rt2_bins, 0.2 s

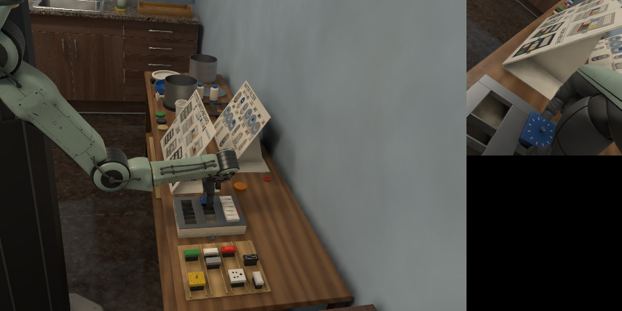R 112 587 60, -2 2 -100, -92 39 2, 24, tips 19 26 148, 20 84 150, 8 54 76, -13 52 67. Base. Camera 1085 -116 927, -67 55 -49, 58 81 12

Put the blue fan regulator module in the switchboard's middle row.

0 128 128 129 128 128 128 232 126 111 131 126 142 132 128 128 128 128 128 128 128 128 128
